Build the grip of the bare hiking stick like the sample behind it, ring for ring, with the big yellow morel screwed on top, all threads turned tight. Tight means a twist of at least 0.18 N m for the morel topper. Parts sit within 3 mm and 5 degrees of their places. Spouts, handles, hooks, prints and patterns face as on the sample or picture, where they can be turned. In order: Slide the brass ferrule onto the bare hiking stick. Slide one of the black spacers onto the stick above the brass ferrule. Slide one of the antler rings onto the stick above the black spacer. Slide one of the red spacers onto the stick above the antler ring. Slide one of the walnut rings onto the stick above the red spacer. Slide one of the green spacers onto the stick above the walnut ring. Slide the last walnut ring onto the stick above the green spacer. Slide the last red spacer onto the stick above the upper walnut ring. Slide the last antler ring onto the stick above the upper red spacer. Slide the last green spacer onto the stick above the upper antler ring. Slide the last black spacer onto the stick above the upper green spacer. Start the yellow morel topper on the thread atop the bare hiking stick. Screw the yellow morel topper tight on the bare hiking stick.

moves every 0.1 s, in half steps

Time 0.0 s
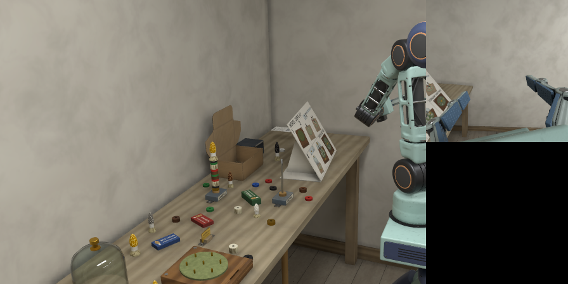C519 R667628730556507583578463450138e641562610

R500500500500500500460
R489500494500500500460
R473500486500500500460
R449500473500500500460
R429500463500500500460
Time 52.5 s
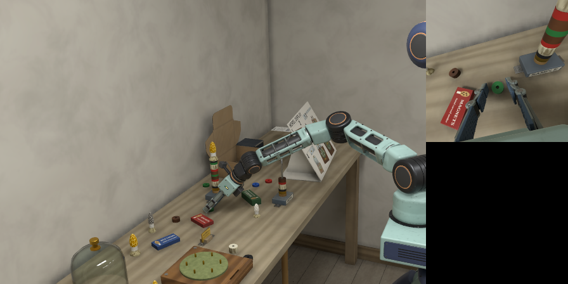C519 R482717704441574533548500587049e606635677

hold
hold
hold
hold
hold
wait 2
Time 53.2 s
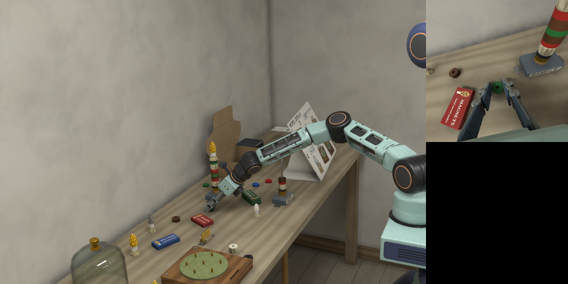C519 R482717704441574533548500587030e606635677

R505482498
R512460499
R531440505500504500500
R551432511500508500500e549446506
R571434515498514499500e562444506
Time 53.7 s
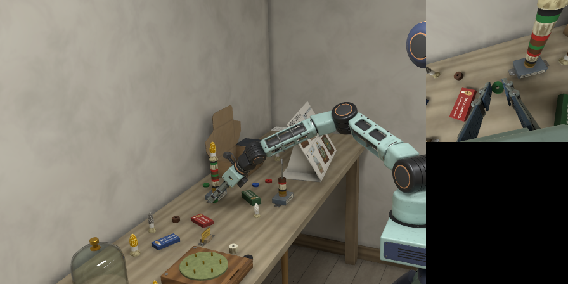C519 R489706705442573535551500586030e613626678

R585440520498520499500e565440501
R591442521500526500500e564438495
R593444522501528498500e560438489
R593442524499532497500e555440482
R592442526498534499500e552442478
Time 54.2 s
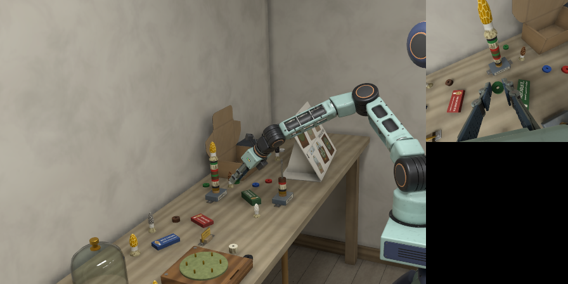C519 R513690711451574547570500572030e630609676

R592440526498534499500e551442472
R592442526499532497500e547444471
R592442528501532498500e546448468
R590444527500530500500e547452466
R591446525498528499500e548456464
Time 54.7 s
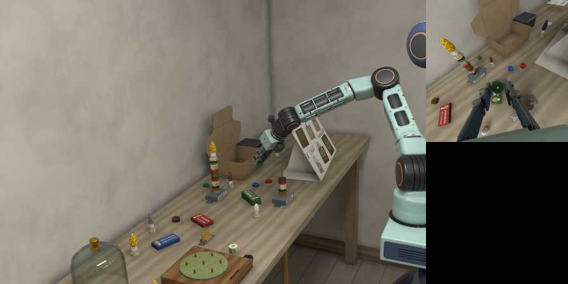C519 R538674718467574559587500548030e644595668

R585450522499524497500e545462465
R567466515501516498500e537472472
R551480511500512500500
R530492507
R515502506
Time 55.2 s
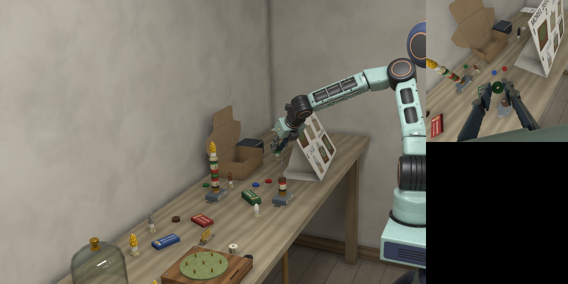C519 R554665721476574563593500536030e654588661

R505504503
hold
hold
R506502489
R509504478
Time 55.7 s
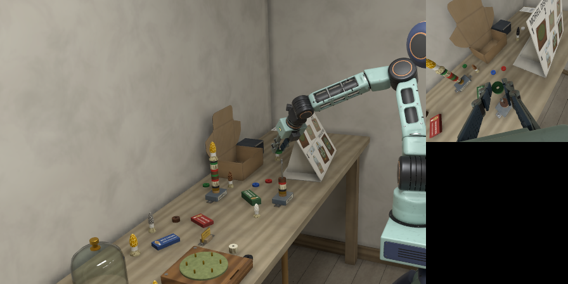C519 R555666721476574563593500536030e655588660

R510508472
R509512475
R507514483
R505512491
R502512496
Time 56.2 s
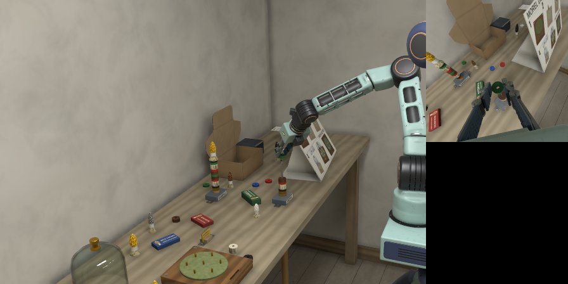C519 R557669715476574563593500536030e656586658

R498512499e500508509
R498512499e499510511
R500512500
hold
R500504500
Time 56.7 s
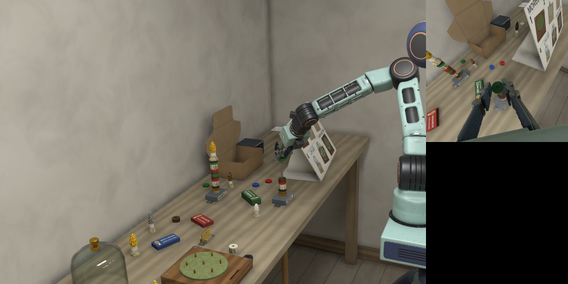C519 R557672715476574563593500536030e655587660

hold
hold
R500514500
R500534500
R500554500
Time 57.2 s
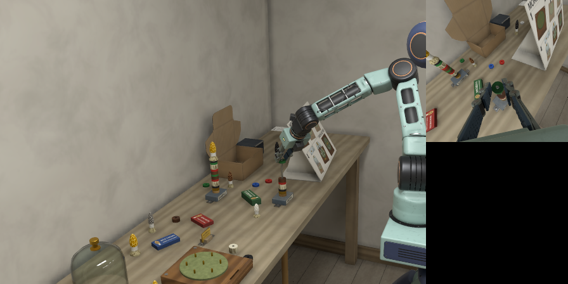C519 R557675715476574563593500536030e654588661

R500566500e487530529
R500566500e488536532
R500554500e489530526
R500540500e491522518
R500526500500500500513e493516512
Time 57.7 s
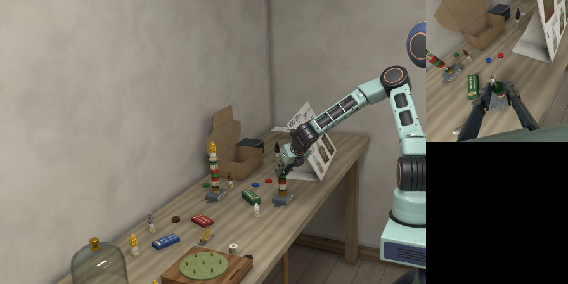C519 R557691715476574563593500536030e651596668

R500512500
hold
hold
hold
hold
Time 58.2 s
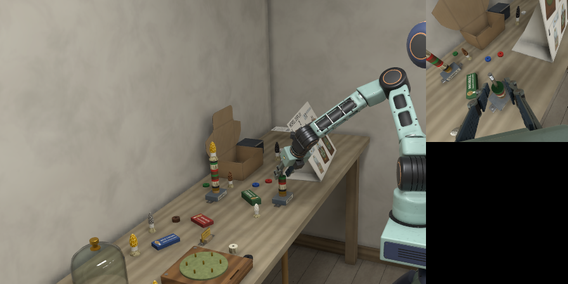C519 R557692715476574563593500536043e651597669

R503488486500500500515
R506474472
R498462456
R481462449e486472479
R453474452500496500500e467490494
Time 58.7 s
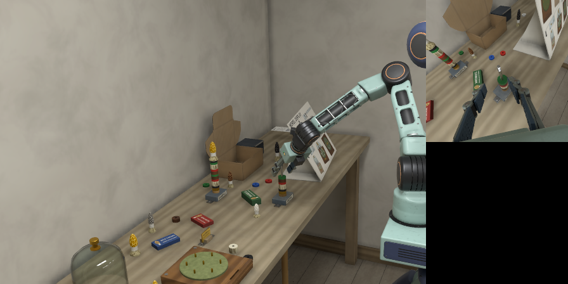C519 R556685707475574563593500536058e650591664

R428486457500490500500e450504505
R408496465500486500500e436516514
R399502469500484500500e430524517
R394506474500480500500e431530515
R393506475502478501500e434532513
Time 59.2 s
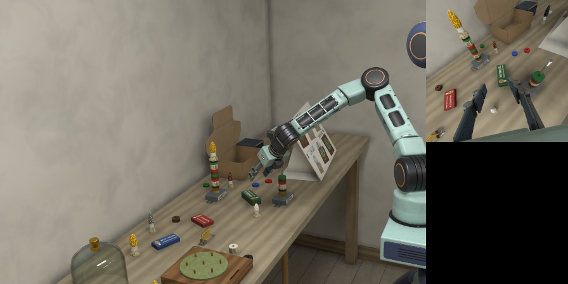C519 R529684697467574559587500550058e633596667

R390506476501478503500e434536513
R392506477501478503500e438536510
R391508479501476503500e440538507
R392510482501474503500e441542505
R391510483501474503500e440544502
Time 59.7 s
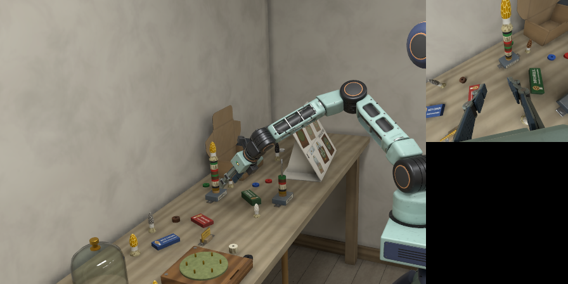C519 R499687691454573550574500567058e615606669

R391512483501474503500e437546499
R393516484501476503500e435550495
R395520485503478504500e435552491
R395526485503478504500e435556486
R397532486501478503500e432560480
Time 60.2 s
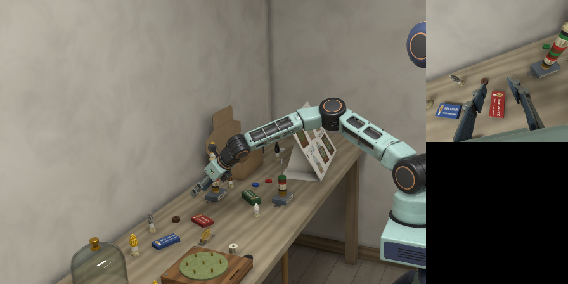C519 R470692686444573540558500581058e597620667

R398538487501480503500e430568474
R407542487501484503500e431570468
R425542492501488503500e443562467
R443542497e453554469
R467532503503498504500
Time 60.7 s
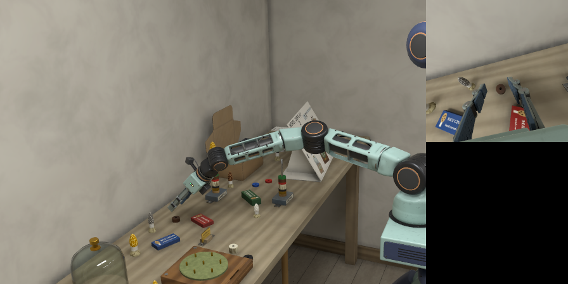C519 R450704683440572534549500587058e579637658

R484524505
R494510506
R498502504500500500500
hold
hold
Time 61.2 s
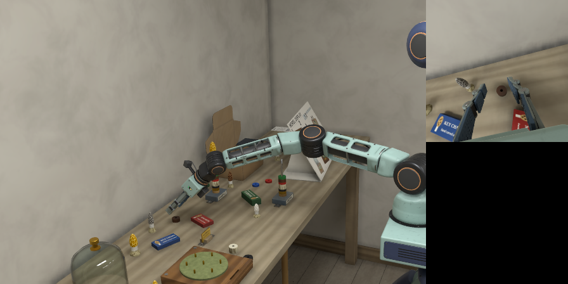C519 R448706684439572534549500587058e577640656

R503514504500500500490
R504528505
R503540506
R502542505
R501538503499500502500
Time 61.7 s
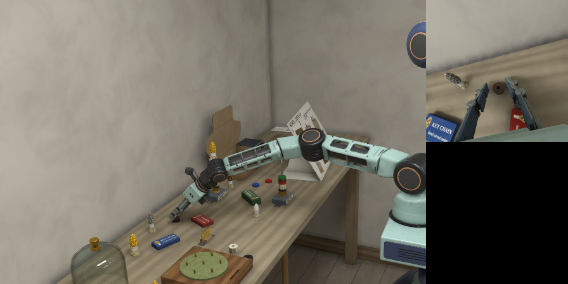C519 R449714685439572534549500587048e577643656

R499526502
R499512502
hold
hold
R500500500500500500471
hold
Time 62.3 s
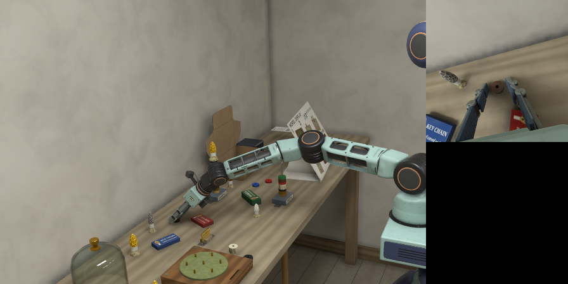C519 R449717685439572534549500587046e577645656

hold
hold
hold
hold
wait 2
R505482498e507492508
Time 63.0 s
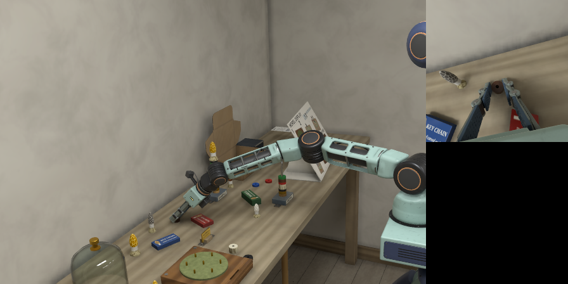C519 R449717685439571534549500587031e577645656

R513462500e518476517
R532442508e532456528
R548434512500502500500e548442537
R572438522500508500500e562434542
R587446528499514497500e568434538
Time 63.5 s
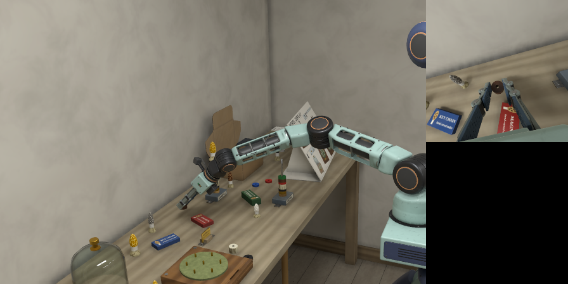C519 R459703688439571536551500586031e587632664

R595454534499518497500
R594458536498520499500
R597460540498522499500e567444519
R597464540499524497500e563450513
R595464539499526497500e560452507
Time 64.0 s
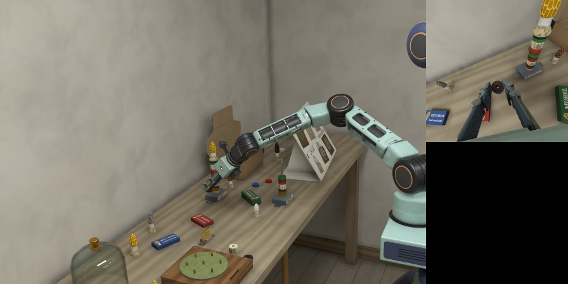C519 R485691698447571546567500575031e606616671

R595464539501526498500e557452503
R598464538501526498500e559452500
R599464536498526499500e559452495
R597462535498528499500e559454491
R599462534499526497500e558456488
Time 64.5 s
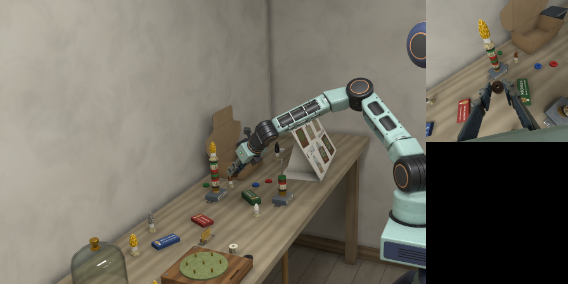C519 R511681707460571558582501557031e623603671

R600462533499524497500e560456484
R600462533500524500500e560456480
R599460532500522500500e562458476
R599460532499520497500e565462475
R592462531499514497500
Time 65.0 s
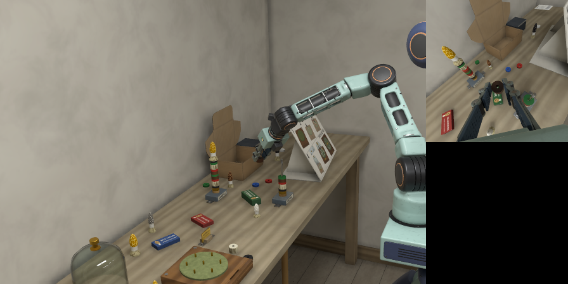C519 R535671715471571564591500541031e640592665

R586468530500508500500
R569478523500504500500
R551488515
R528500510e522500496
R515504506
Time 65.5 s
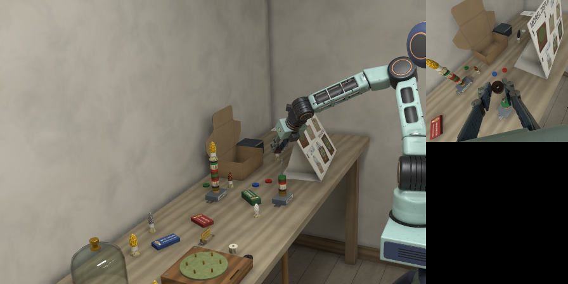C519 R554665721475572565593500536031e654587660

hold
hold
hold
hold
R506502489
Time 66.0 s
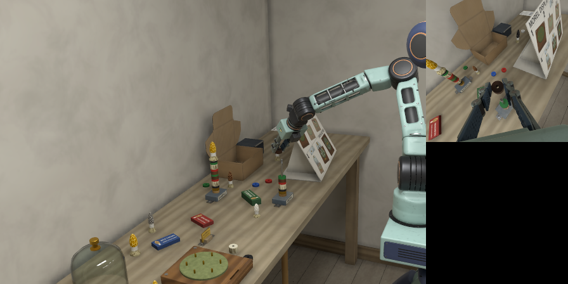C519 R555666721475572565593500536031e654587660

R509506478
R510508473
R509510475
R507512483
R503514490
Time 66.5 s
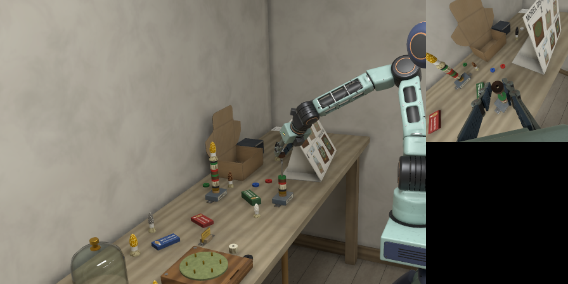C519 R557668715475571565593500536031e656585657

R500512496
R499510497
R500512500
R502514501
Re501508507
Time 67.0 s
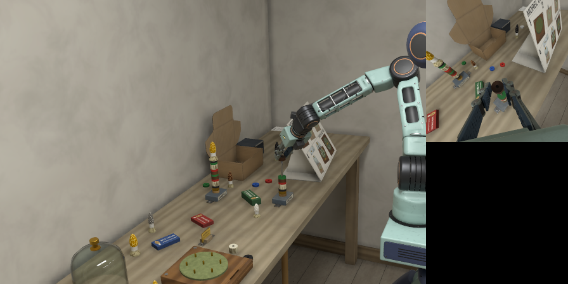C519 R558671715475572565593500536031e655586658

R500502500
hold
hold
R500514500
R500530500
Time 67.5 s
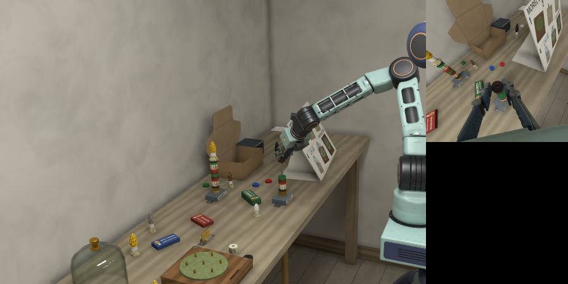C519 R558674715475572565593500536031e655587660

R500548500
R500558500e489530530
R500558500e490532531
R500550500e489528526
R500534500
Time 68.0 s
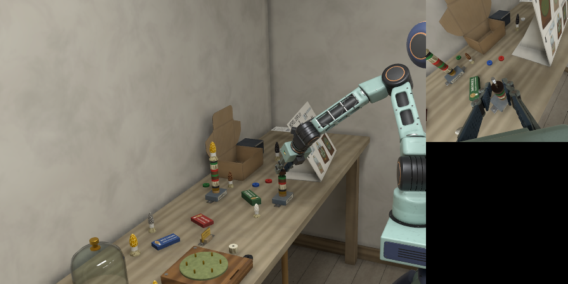C519 R558688715475572565593500536031e652594666

R500522500500500500513
R500510500
R500504500
hold
hold
hold
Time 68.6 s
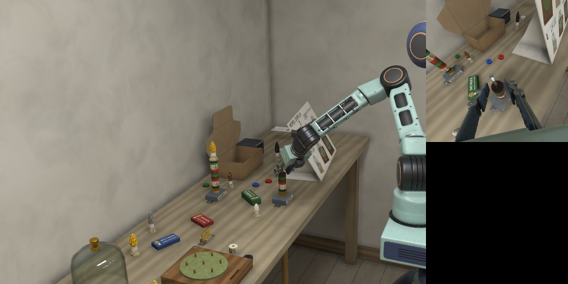C519 R557690715475572565593500536044e651595668

R504488488
R509472478
R510456476e517470473
R507446488
R494446515498498499500
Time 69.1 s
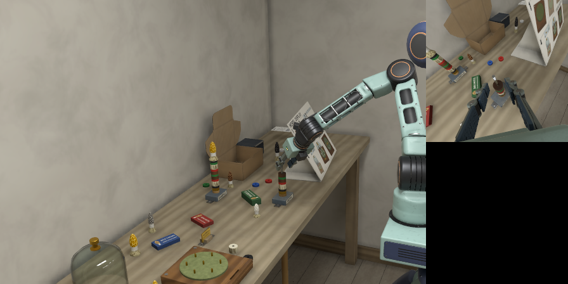C519 R559680711475572565593500536044e654589662

R483450541498494499500
R476462571500492500500e508514511
R476474589500490500500e503532529
R481500596498488499500e503544538
R487522597500488500500e503550542
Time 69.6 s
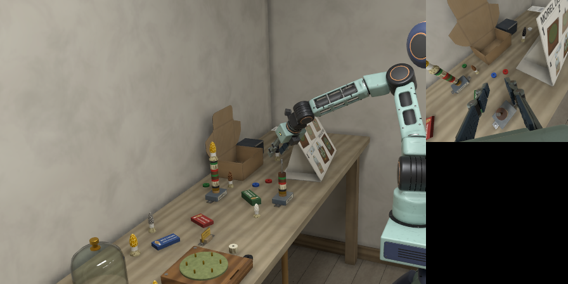C519 R554674732470573561590500544044e655593666

R493542594500488500500e502558544
R495552590500486500500e500564543
R495564583500486500500e497570544
R492572575500488500500e492572541
R488578566500488500500
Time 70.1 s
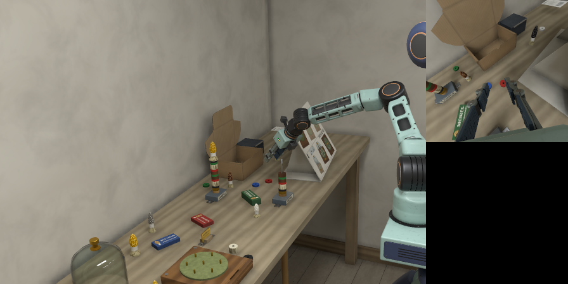C519 R552690755464574556584500554044e654611677

R489582560500490500500
R488574544502494501500
R490562531502496501500e485552519
R492542519
R495526509
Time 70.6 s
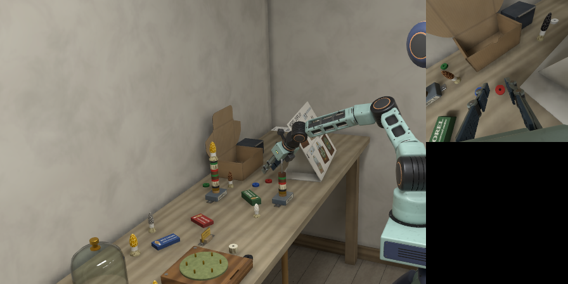C519 R549706765461574555581500558044e649626684

R496512503
hold
hold
hold
R500514500
R501528503
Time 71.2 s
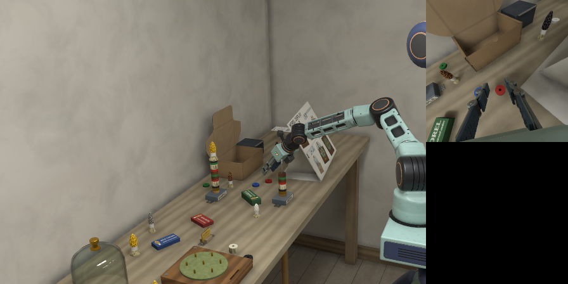C519 R549707765461574555581500558044e648627684

R500540504
R498542504499500502500e496530507
R498534504
R501524503
hold
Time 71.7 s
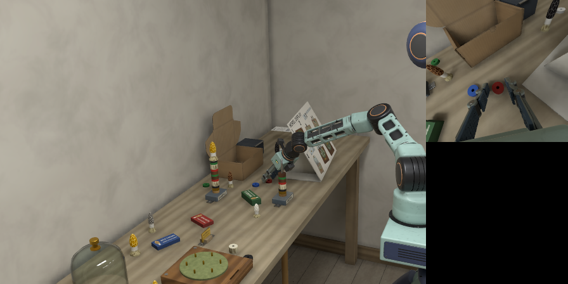C519 R549717766460574555581500558044e647633685

R500504500
hold
R500500500500500500475
hold
hold
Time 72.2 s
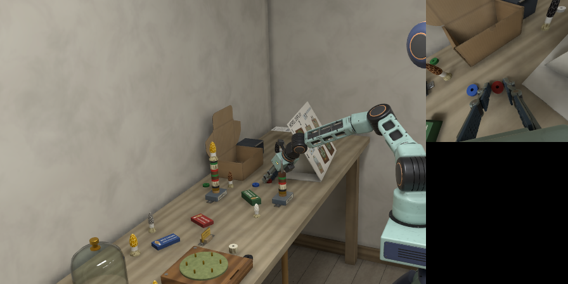C519 R549717766460574555581500558032e647633685

hold
hold
hold
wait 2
R501482498
R501462494
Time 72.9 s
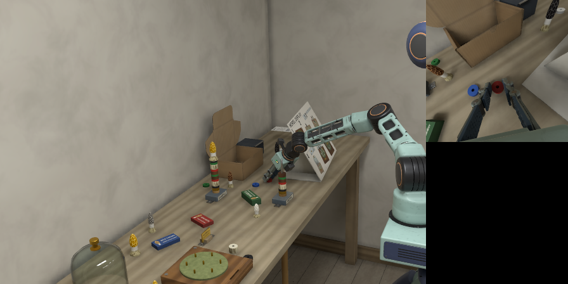C519 R549715766460574555581500558031e647632685

R505438487500502500500e515460490
R509426480498504499500e516452486
R510412469498508499500e516436479
R508408459501512498500e511430474
R506410451501514498500e509430471
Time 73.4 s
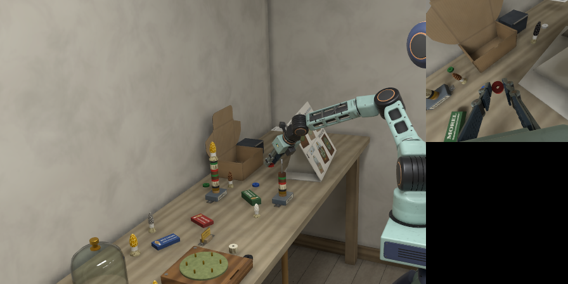C519 R551693758465574558585500552031e651617680

R503414443498516499500e503430468
R502422436498516499500e499430463
R501432430500514500500e495434461
R505440421500514500500e499438459
R512448418498514499500e503440456
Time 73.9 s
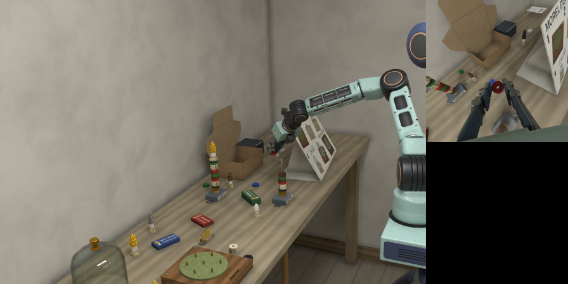C519 R552673739472573562591500540031e652599670

R512454421498512499500e505446457
R512460425498508499500e508452459
R510472438e509464466
R509484457
R504498475
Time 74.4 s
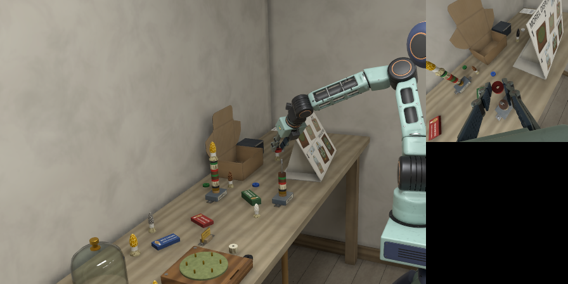C519 R555665723476574563593500536031e654587660

R501504485
hold
hold
hold
R504502488
R509506478
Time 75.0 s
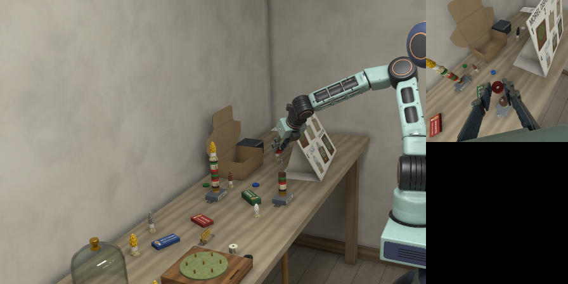C519 R555666720476574563593500536031e654586659

R512508473
R509512475
R507514483
R503516490
R502514496
